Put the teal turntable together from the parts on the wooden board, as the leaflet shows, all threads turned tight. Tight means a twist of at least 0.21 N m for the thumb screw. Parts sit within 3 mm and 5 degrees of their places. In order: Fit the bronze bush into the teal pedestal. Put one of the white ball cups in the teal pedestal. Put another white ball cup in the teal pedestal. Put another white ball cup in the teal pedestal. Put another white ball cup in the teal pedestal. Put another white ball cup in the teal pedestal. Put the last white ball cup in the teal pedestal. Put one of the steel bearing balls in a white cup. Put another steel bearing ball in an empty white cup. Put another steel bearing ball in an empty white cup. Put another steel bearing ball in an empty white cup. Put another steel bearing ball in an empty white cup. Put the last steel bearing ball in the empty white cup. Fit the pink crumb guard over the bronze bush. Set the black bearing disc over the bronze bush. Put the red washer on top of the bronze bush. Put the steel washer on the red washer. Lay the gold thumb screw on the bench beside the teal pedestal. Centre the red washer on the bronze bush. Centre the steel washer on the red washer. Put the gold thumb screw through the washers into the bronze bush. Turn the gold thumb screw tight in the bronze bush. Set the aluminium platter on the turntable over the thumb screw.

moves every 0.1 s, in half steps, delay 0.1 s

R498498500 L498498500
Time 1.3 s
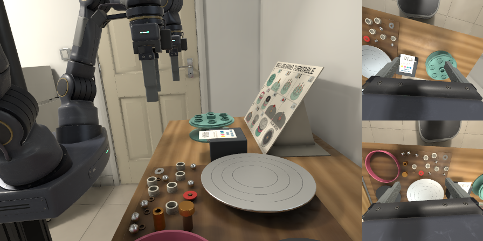C515 R484515367500600500496500600110e412440341 L494515442500600500496500600110e427441479

B501505504
B504517515
B507533529
B510546539
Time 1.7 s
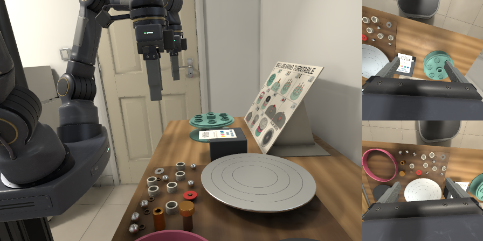C515 R487515376500600501492499600110e417440348 L494515451500600501492499600110e426441487

B511550542
B510545538
B507533529
B503516515
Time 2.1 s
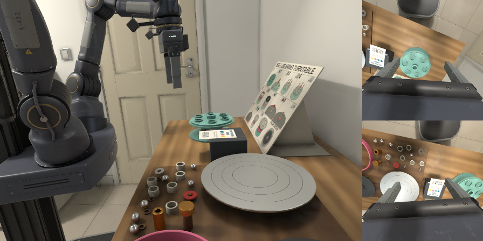C515 R494515405500600500482500598110e425440366 L493515480500600500482500598110e422441506

hold
hold
hold
hold
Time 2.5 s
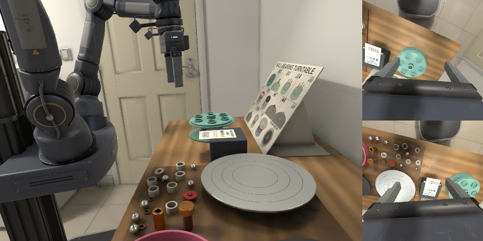C515 R494515407500600500481500598110e427440371 L492515483500600500481500598110e421441510

hold
hold
hold
R496490492 L494498512
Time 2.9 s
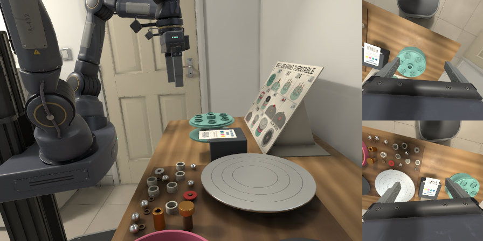C515 R494515408500600500481500598110e427440371 L493515483500600500481500598110e421441510

R494486480500500500460 L486498528
R489504454500502500460 L475498556
R483534430500502500460 L467498576
R481556418500504500500 L463500590
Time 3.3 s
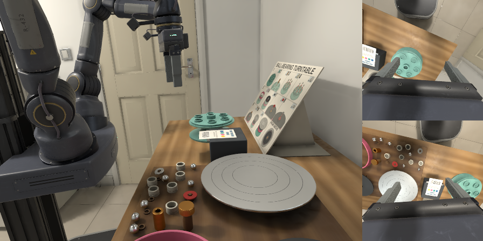C515 R493516401500600500481500598110e424440370 L489515491500600500481500598110e417440513

R481564414500504500460 L461500595
R481566414500504500460 L461500597
R481568412498504500460 L459498597
R481566416498506498472 L461498591
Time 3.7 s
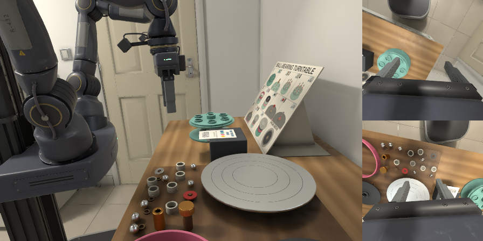C515 R490529384499600501484499599057e419440369 L482515510500600500481500598110e407439520

R481566418 L463498584
R481566414500504500500 L471498566
R483564416500504500500 L481500542
R481568414500506500500 L492500520
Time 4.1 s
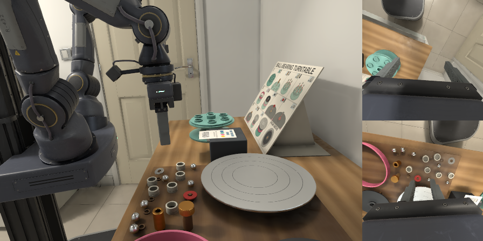C515 R486543366500600500487499599036e421440369 L475515526500600500481500598110e399439523

R481566416 L496498506
R481564418498504500500
R483562424498504498500
R487552448
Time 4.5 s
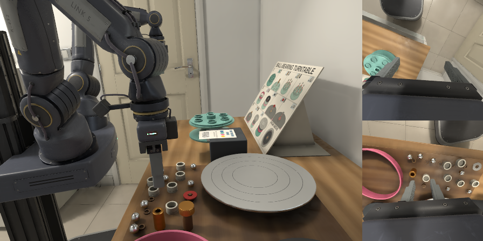C515 R483557349499600500490500600036e430442367 L475515527500600500481500598110e398439523

R492536470
R496518488
hold
hold
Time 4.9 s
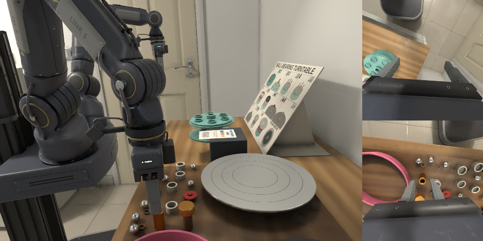C515 R482564343500600500491500600036e437445365 L475515527500600500481500598110e398439523

hold
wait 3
R498496500 L496498502
hold
hold
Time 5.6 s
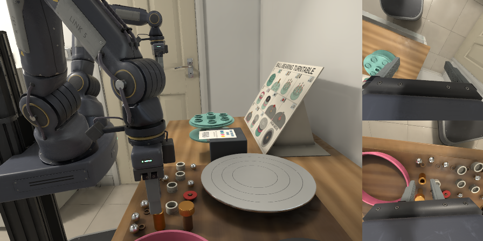C515 R482563343500600500491500600036e436444365 L475515527500600500481500598110e398439523

hold
R500514500 L498500500
R500530500
R500538500
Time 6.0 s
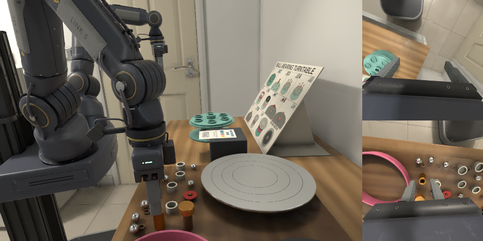C515 R482565343500600500491500600036e437445365 L474515527500600500481500598110e398439523

R500534500
R498520502
hold
hold
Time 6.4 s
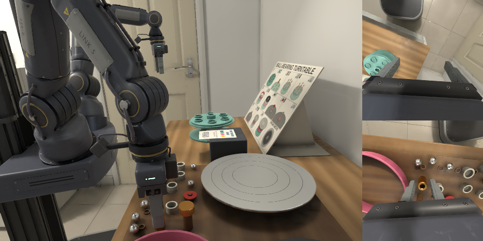C515 R482571344500600500491500600036e443448363 L475515527500600500481500598110e398439523

R498498500500500500464
hold
hold
hold
hold
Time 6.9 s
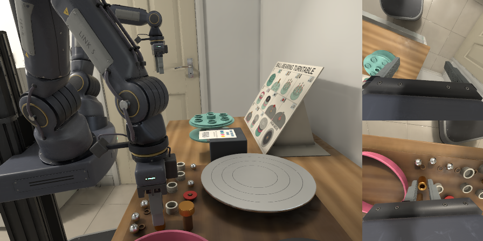C515 R482571343500600500491500600021e443448363 L474515527500600500481500598110e398439523

hold
R498496500
R500484504
R504468514
R513456540500498500500
